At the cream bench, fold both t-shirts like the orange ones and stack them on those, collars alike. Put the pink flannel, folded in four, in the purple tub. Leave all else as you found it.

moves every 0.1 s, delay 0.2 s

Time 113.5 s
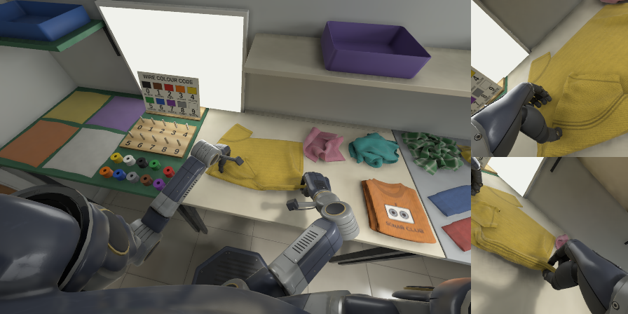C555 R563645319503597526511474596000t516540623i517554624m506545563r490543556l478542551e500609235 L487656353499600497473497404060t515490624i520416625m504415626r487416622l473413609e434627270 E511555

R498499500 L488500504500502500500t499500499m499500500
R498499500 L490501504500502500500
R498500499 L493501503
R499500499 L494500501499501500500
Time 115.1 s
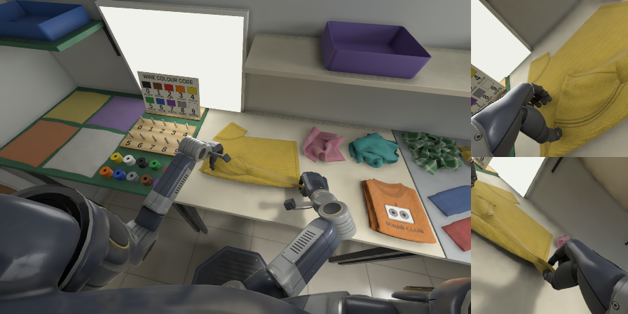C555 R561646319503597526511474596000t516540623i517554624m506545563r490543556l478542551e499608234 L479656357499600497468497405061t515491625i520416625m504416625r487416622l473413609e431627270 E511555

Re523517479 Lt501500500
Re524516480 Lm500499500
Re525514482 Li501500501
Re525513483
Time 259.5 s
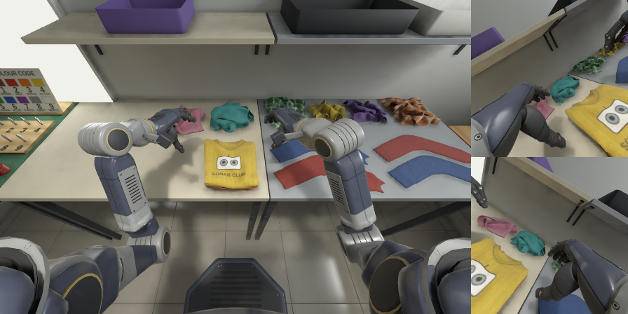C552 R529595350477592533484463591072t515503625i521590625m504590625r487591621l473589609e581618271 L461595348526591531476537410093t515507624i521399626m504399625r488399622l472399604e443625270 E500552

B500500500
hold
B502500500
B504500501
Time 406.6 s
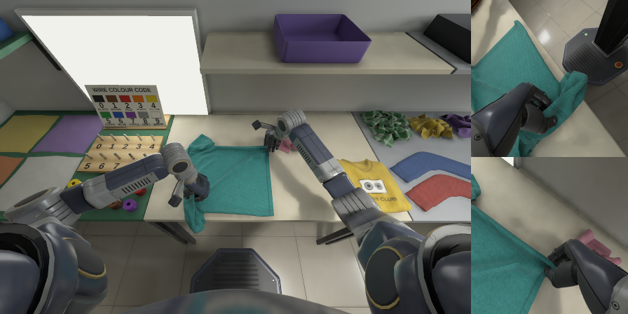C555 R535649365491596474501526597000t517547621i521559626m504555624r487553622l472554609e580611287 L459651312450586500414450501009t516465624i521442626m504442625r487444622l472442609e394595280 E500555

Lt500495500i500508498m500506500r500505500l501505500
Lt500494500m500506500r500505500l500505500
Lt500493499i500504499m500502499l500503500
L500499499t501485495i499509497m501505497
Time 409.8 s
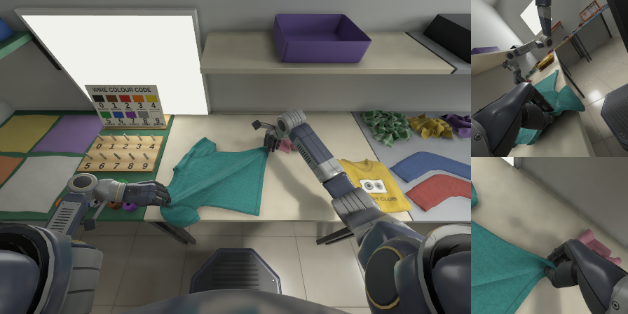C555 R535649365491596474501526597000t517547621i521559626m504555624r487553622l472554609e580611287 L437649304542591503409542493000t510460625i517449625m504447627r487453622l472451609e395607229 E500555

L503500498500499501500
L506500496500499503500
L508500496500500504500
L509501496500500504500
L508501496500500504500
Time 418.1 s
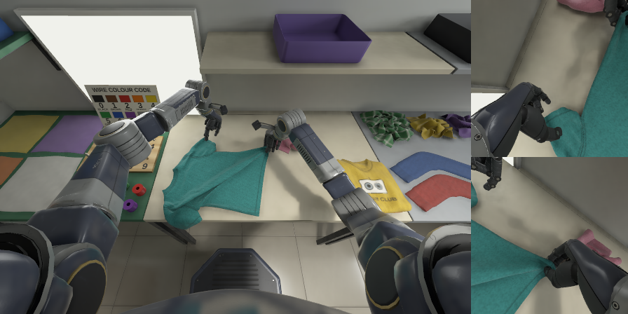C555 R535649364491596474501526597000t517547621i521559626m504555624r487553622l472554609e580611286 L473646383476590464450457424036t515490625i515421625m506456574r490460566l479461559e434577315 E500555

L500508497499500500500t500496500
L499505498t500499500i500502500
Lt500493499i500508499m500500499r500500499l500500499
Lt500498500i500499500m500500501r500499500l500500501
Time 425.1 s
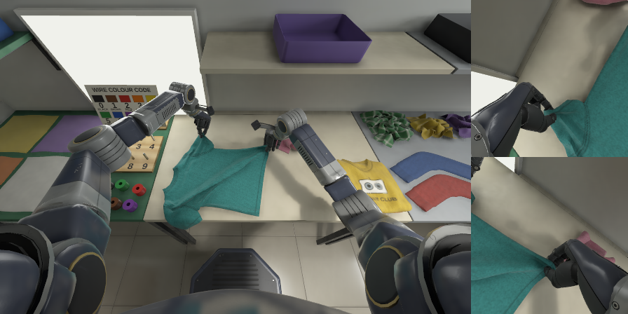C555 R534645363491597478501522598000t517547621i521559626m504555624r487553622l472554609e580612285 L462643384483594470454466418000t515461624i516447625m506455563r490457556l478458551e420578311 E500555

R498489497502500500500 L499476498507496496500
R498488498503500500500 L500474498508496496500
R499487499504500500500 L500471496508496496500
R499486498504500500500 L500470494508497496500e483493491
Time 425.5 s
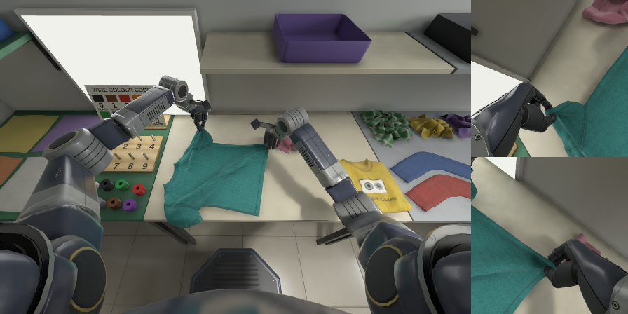C555 R533640362491598482501518598000t517547621i521559626m504555624r487553622l472554609e581612284 L462633385491598481458479412000t515461624i516447625m506455563r490457556l478458551e411577307 E500555

R498486498504500500500 L500470493508497497500
R498487499504500500500 L501474493508497497500
R499489499503500500500 L501478495506497497500
R499493499 L500486497504498498500
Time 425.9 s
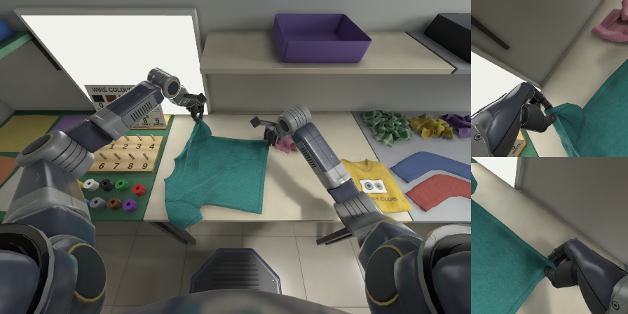C555 R533634362491599488501512599000t517547621i521559626m504555624r487553622l472554609e581612284 L462620383497600493462492408000t515460623i516447625m506455563r490457556l478458551e403574302 E500555

R500497500 L500494499502498500500
R500502503 L501504503
R500505506 L501511507500499500500
R500508509499500500500 L500517510500498500500
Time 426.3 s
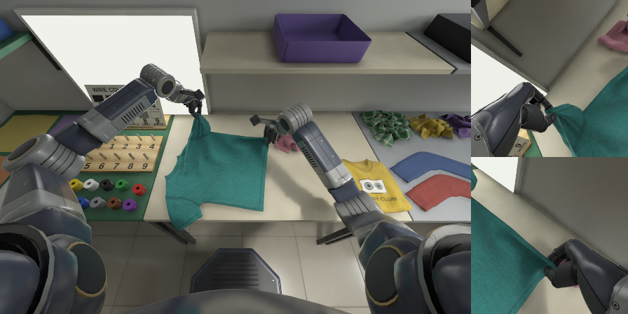C555 R532631362491599491501509600000t517547621i521559626m504555624r487553622l472554609e581612285 L462614383500600500466500406000t515460623i516447625m506455563r490457556l478458551e401574300 E500555

R500511511 L500520513e511507506
R500512512499500500500 L501523515500499500500e513507507
R500513512498500500500 L500524516e513507506
R500512512498500501500 L500524514e513508506
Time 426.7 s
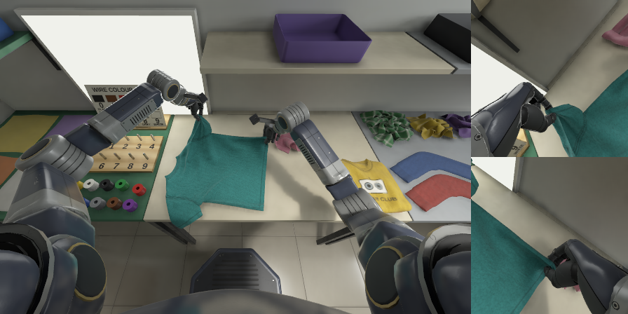C555 R532635366491599490501511599000t517547621i521559626m504555624r487553622l472554609e580611286 L462621387500600500467499405000t515460623i516447625m506455563r490457556l478458551e404576302 E500555

R500512511498500501500 L500522513e514508506
R501511510498500500500 L500521512e514507506
R500510509498500500500 L501520512500499500500
R500510508498500500500 L500519511
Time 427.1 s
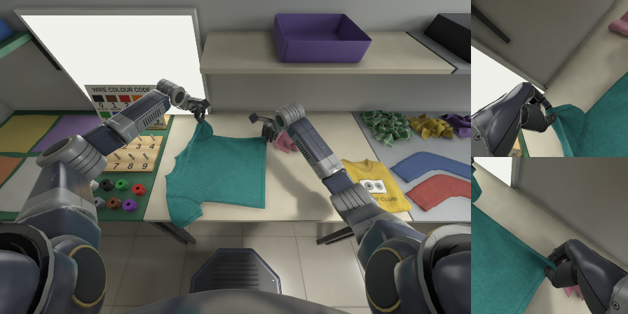C555 R532641371491599486501514599000t517547621i521559626m504555624r487553622l472554609e579609289 L462632394500600499468499405000t515460623i516447625m506455563r490457556l478458551e409579304 E500555

R501509508498500500500 L500518511499500500500
R500509507498500500500 L500517509
R500508506498500500500 L501514507499500501500
R500505504 L500510505
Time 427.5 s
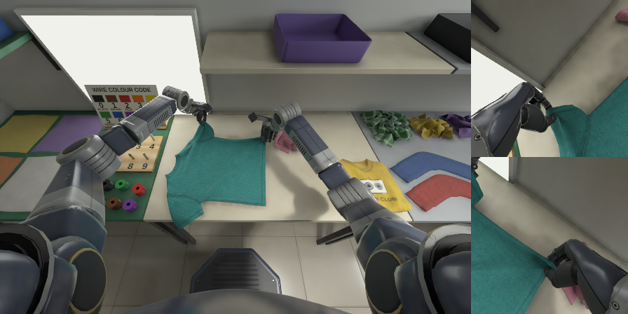C555 R532646375491598482500518598000t517547621i521559626m504555624r487553622l472554609e577607292 L462641399500600498469498405000t515460623i516447625m506455563r490457556l478458551e416582307 E500555

R501503502499500500500 L500506503
L500502501
L501500499
hold
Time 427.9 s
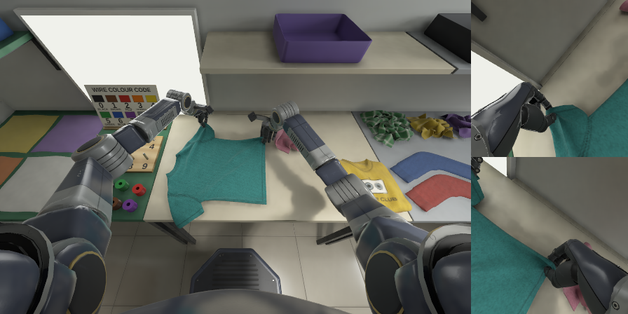C555 R532649378491598480500520598000t517547621i521559626m504555624r487553622l472554609e575606294 L462646402499600497469497405000t515460623i516447625m506455563r490457556l478458551e421583309 E500555

hold
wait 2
R500499499501500500500 L499495498
R500497498502500500500 L499490496
R500496497503500500500e504500498 L499485495502499500500
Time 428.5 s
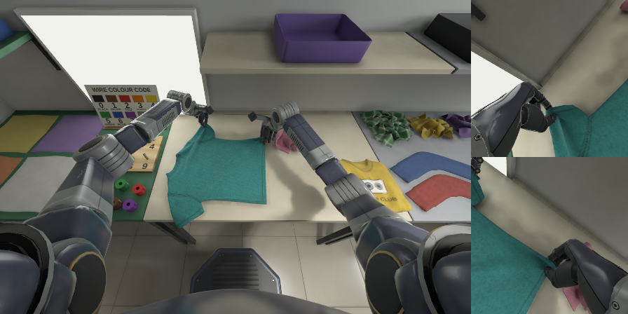C555 R532649378491598480500520598000t517547621i521559626m504555624r487553622l472554609e575606294 L463646402499600497469497405000t515460623i516447625m506455563r490457556l478458551e421583309 E500555

R500495496504500500500 L498481493
R500494495505500500500 L498478490503499499500
R500494494506500500500 L498477488503498498500e481494492
R500495494507500500500 L497478486504498498500e480494491
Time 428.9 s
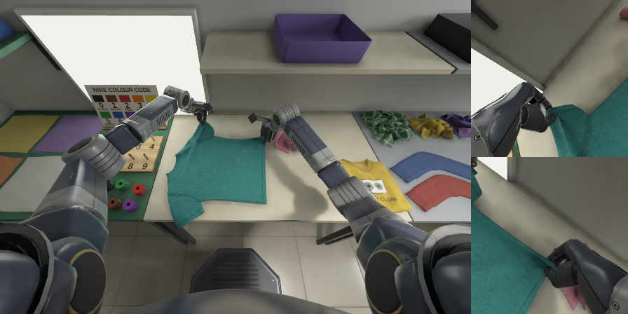C555 R532647377491598485500515599000t517547621i521559626m504555624r487553622l472554609e577607293 L462639400499600499470499405000t515460623i516447625m506455563r490457556l478458551e417582308 E500555

R500495494507500500500 L497480485504498499500
R500496493508500500500 L498482484504498499500
R500496492508500500500 L498485483505498499500
R500497492508500500500 L498488482505498498500
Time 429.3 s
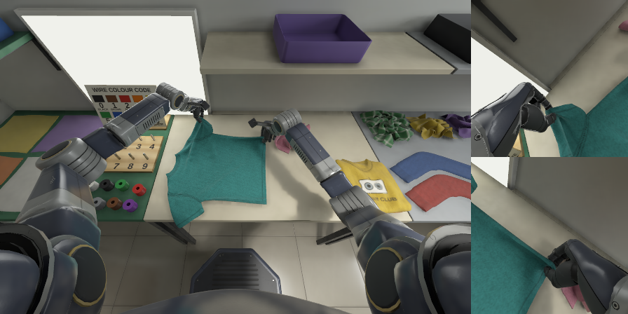C555 R532645375491599495500505600000t517547621i521559626m504555624r487553622l472554609e579611288 L461630395501600506473506404000t515460623i516447625m506455563r490457556l478458551e408580303 E500555

R499497492509500500500 L498490479505498498500
R499497491509500500500 L498491476506498499500t502488496
R500497491509501500500 L498491475507497499500e485509480
R500498491510500500500 L498492474507497498500e486511478
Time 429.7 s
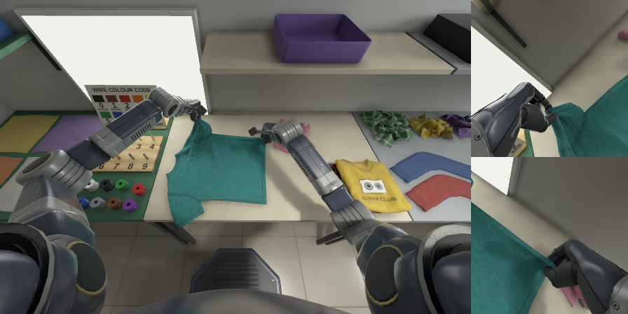C555 R532644373491599508500492600000t517547621i521559626m504555624r487553622l472554609e579616280 L460625387503599514476514404000t515460623i516446625m506455563r490457556l478458551e400583296 E500555

R499499490511500500500 L498494473508497498500e488515476
R499499490510500500500 L498496473508497498500
R500499491509500500500 L498498474507497499500
R500500491509500499500e491509475 L498501475507498499500
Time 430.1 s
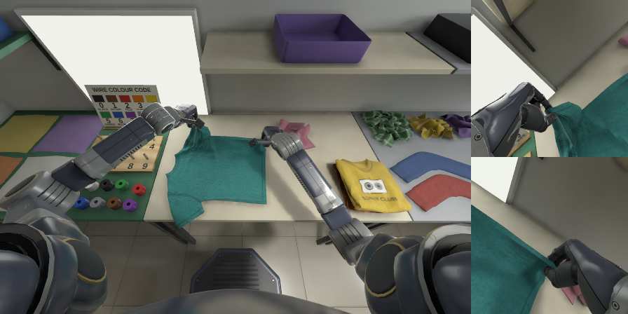C555 R531643369491597523501477597000t517547621i521559626m504555624r487553622l472554609e577622269 L459622377505596526481527405000t515460623i516447625m506455563r490457556l478458551e394588286 E500555

R500502491510500500500e488509473 L499504475507498498500
R499503491510500500500 L498507475508498497500
R500504491509500500500 L498510475508498497500
R500505491509500500500 L498512475507498497500
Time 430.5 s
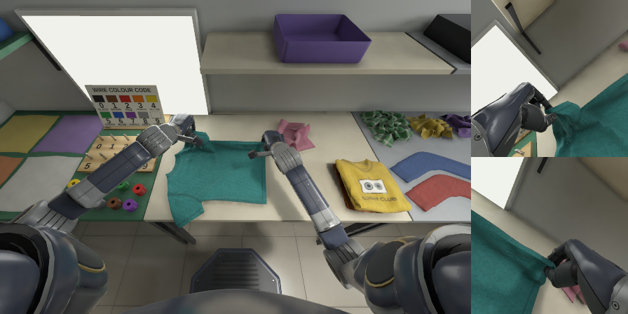C555 R531644367491593537501463593000t517547621i521559626m504555624r487553622l472554609e572627257 L458623366507593537485538408000t515460623i516447625m506455563r490457556l478458551e392598273 E500555

R500505491509500500500 L498514476507498498500e511523458
R499505491508500500500 L499514478507498498500e513519458
R499504493508500500500 L499514479507498498500
R499504494509500500500 L499515480507498498500
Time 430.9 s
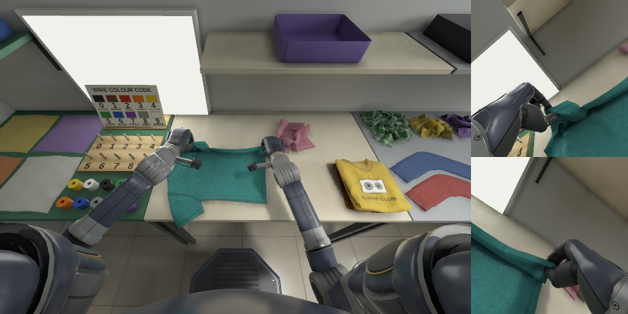C555 R531645364491587549500451587000t517547621i521559626m504555624r487553622l472554609e560630244 L457628357509587548490549413000t515460623i516447625m506455563r490457556l478458551e396610254 E500555

R500505493508500500500 L499516482506498498500e514508464
R500505493507500500500 L499517483506498499500e509503470
R501505494507500500500 L499518483505498499500e507500473
R501506494507500500500 L499520483505498499500e497494483
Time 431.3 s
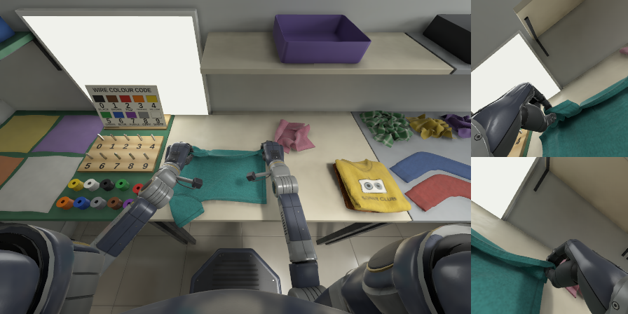C555 R530647362491580559500441580000t517547621i521559626m504555624r487553622l472554609e544630234 L457635349510582557495558418000t515460623i516447625m506455563r490457556l478458551e404616236 E500555

R500505494507500500500 L500520484505498499500e488489494
R500505495506500500500 L500519487505498499500e488491499
R500504497504500500500 L500515490504499499500e492494501
R501503498503500500500 L500512492503499500500e494496502
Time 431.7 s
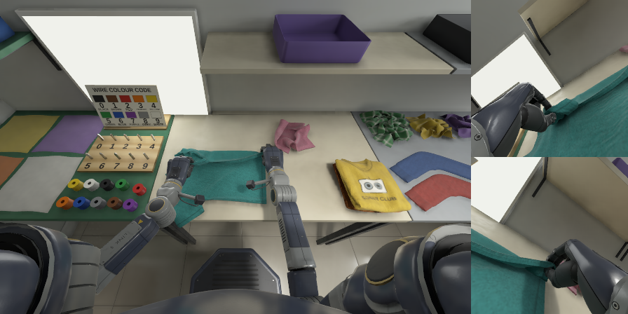C555 R530649360491573567500433574000t517547621i521559626m504555624r487553622l472554609e542628229 L456643342510577563498564423000t515460623i516447625m506455563r490457556l478458551e403614228 E500555

R501502498502501500500 L500508494e496497503
L501504497e498499502
R501499499501500500500
hold
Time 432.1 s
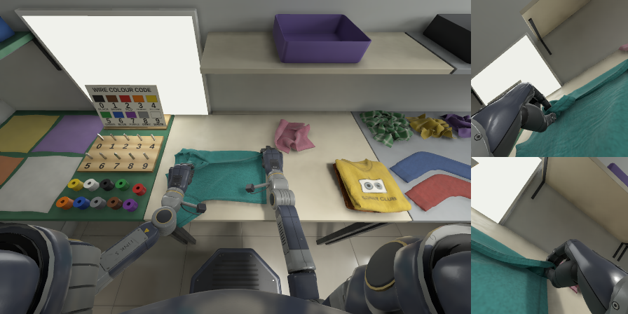C555 R530651359492571570501430571000t517547621i521559626m504555624r487553622l472554609e542628228 L456648340509574566499567425000t515460623i516447625m506455563r490457556l478458551e400612229 E500555

hold
hold
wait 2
L501499500501500500500
hold
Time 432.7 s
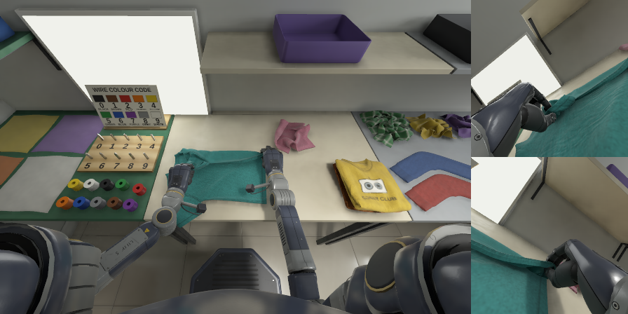C555 R530650359492570571500429571000t517547621i521559626m504555624r487553622l472554609e542628228 L456648340509574566499566425000t515460623i516447625m506455563r490457556l478458551e400612229 E500555

hold
hold
R500500498 L499501497e496497502
R500501498 L498502496e493495504
R501501498 L498502495e492494505
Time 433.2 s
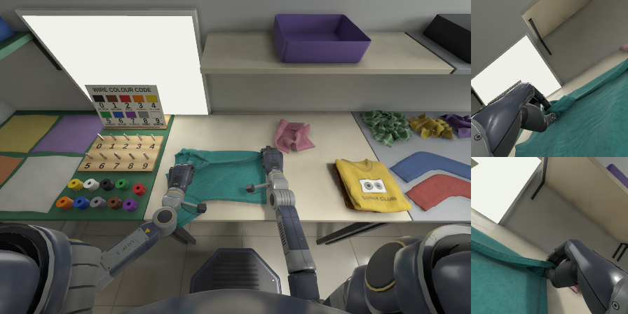C555 R530650359492570571500429571000t517547621i521559626m504555624r487553622l472554609e542628228 L456648340509574567499567426000t515460623i516447625m506455563r490457556l478458551e400612229 E500555

R501501498 L498502495e492494505
R501500497 L498502495e492493506
R501501497 L499502495e492493506
Le495496504
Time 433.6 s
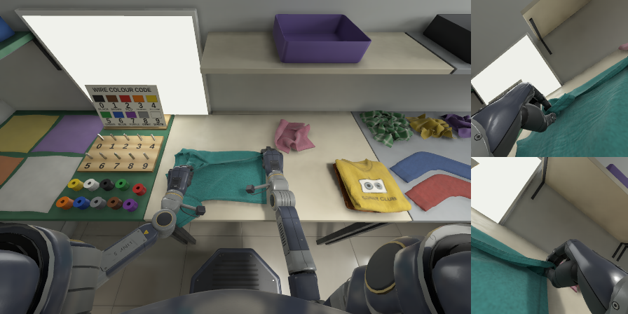C555 R530651359492570571500429571000t517547621i521559626m504555624r487553622l472554609e543628227 L455649338509574567499567426000t515460623i516447625m506455563r490457556l478458551e397609231 E500555

hold
hold
L500499499
hold
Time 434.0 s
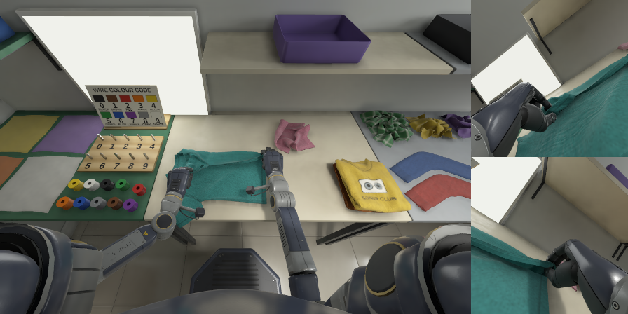C555 R531652358492570571500429571000t517547621i521559626m504555624r487553622l472554609e543628227 L455650337509574567499567426000t515460623i516447625m506455563r490457556l478458551e395608232 E500555

hold
R501498499499500500500t501511495i499486495m500497499r500501500l500501500 L500499499499500500500t501492498i501509497m500500502r500501502l500501501e497498503
R501498499498500500500t499497501i500494498m500502501r500505500l500505500 L500498499498500500500t501500499i500500499m500501504r500502506l501501503e495496507
R501498499497500500500t498488503i500500499m500504501r500507500l500506500 L501498499498500500500t500506501i499494501m500503508r500501506l501502507e494496508
R501498499497500500500t498485503i500502499m500506501r500507500l500506500 L501498499498500500500m500501508r500501508l501502506e494495509
R501498499497500500500t499484503i500505500m500506501r500506500l500506500 L500498499498500500500t500509501i499491501m500500506e494495509
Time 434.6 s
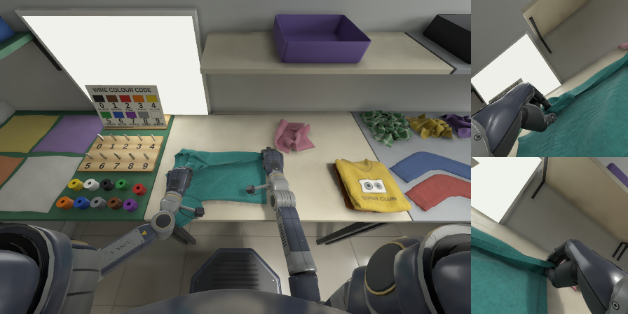C555 R531651358492571569500430572000t517547621i521559626m504555624r487554622l472556609e543628227 L455650337509575566499566425000t515460624i516446625m506455565r490458558l478459552e393607234 E500555

R500498499498500500500t500492501r500504500l500506500 L501498499498500500500t500505500i499495500m500499503r500501503l500501502e494495509
R501498499498500500500t500496500i500504500m500504500r500504500l500506500 L501498499498500500500t500506500i499494500m500500502l500500502e494495510
R501498499497500500500t500498500i500504500m500504500r500504500l500505500 L500498499497500500500t501502500i500497500e494494510
R501498499497500500500t500497500i500504500m500504500r500505500l500504500 L500498499t501505500i500495500e494493510
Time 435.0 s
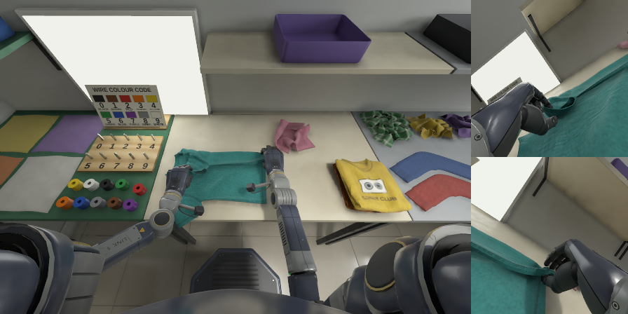C555 R531650358492574566500433575017t515530624i521562625m504562625r487562622l472564609e542628227 L455649337509577563499563423006t515468624i515438626m506456573r490460566l479461558e391604237 E500555

R501498499498500501500t500496500i500504500m500504500r500504500l500504500 L501498499498500500500t500503500i500497500e495494509
R501498499498500501500t500496500i500504500m500504500r500504500l500504500 L501498499498500500500t500506500i500494500e497496507
R501498499498500500500t500497500 L501498499498500500500
hold
